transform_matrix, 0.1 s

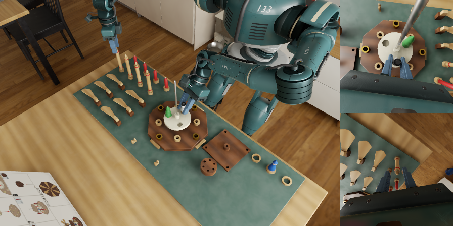R 443 -413 148, 0 1 -100, -70 -71 -1, 34. L 445 5 87, 51 -5 -86, -15 -99 -3, 20. Base. Camera 864 421 833, -39 -46 -79, -72 69 -5
right matrix: 0.712 -0.703 0.003 0.443 -0.703 -0.712 0.009 -0.413 -0.004 -0.009 -1.000 0.148; gripper: 0.034
left matrix: 0.845 -0.155 0.511 0.445 -0.149 -0.987 -0.053 0.005 0.513 -0.032 -0.858 0.087; gripper: 0.020
base: 0.000 0.000 0.000

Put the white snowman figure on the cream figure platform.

right matrix: 0.712 -0.702 0.003 0.443 -0.702 -0.712 0.009 -0.413 -0.004 -0.008 -1.000 0.148
left matrix: 0.846 -0.155 0.510 0.444 -0.149 -0.987 -0.053 0.005 0.512 -0.031 -0.858 0.086; gripper: 0.001
